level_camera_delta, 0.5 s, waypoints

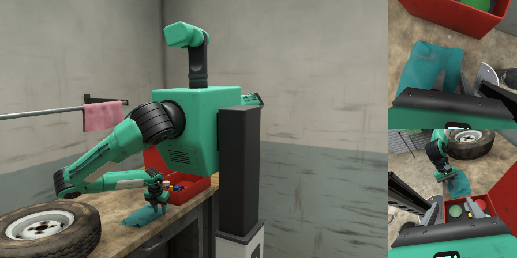R -85 452 1530, -42 62 -67, -84 0 54, 70. L -173 639 1366, 8 93 37, 93 6 -36, 34. Base. Camera 656, 0 17 98, 100 2 0

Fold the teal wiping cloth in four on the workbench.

R500500501 L502503499500500500497 B500500500
